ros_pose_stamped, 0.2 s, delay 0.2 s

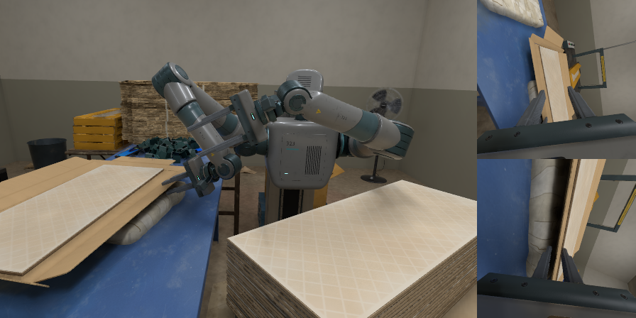R 334 -523 93, -34 -84 -42, -7 -42 90, 26. L 577 -377 316, -2 -90 -43, -8 -43 90, 58. Camera 1285 -274 465, -96 0 -27, -1 100 2
right_pose: {position: {x: 0.3339, y: -0.5227, z: 0.0931}, orientation: {x: 0.834, y: -0.121, z: -0.125, w: 0.523}}
right_gripper: {position: 0.0255}
left_pose: {position: {x: 0.5765, y: -0.3769, z: 0.3161}, orientation: {x: 0.846, y: -0.041, z: 0.014, w: 0.532}}
left_gripper: {position: 0.0582}

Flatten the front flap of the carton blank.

right_pose: {position: {x: 0.3419, y: -0.4830, z: 0.1272}, orientation: {x: 0.838, y: -0.121, z: -0.126, w: 0.518}}
right_gripper: {position: 0.0311}
left_pose: {position: {x: 0.5765, y: -0.3760, z: 0.3160}, orientation: {x: 0.846, y: -0.041, z: 0.014, w: 0.532}}
